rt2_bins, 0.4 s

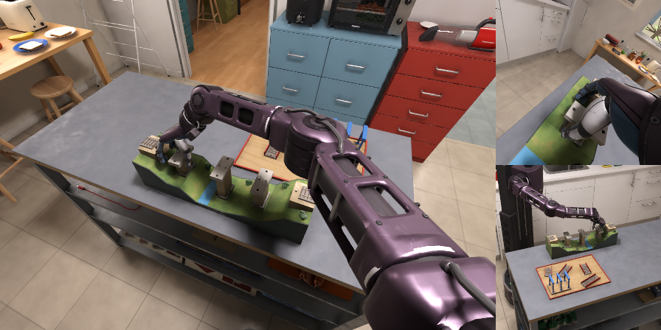R 583 79 126, -21 10 -97, 45 89 0, 57, tips 13 4 105, 20 74 106, 5 74 105, -9 34 52, -18 33 48. Base. Head -12 49. Camera 128 -18 603, 64 -14 -76, -21 -98 0

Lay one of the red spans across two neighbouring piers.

0 129 129 137 128 128 128 76 128 128 128 128 128 128 128 128 128 128 128 129 128 128 128 128 128 128 128 128
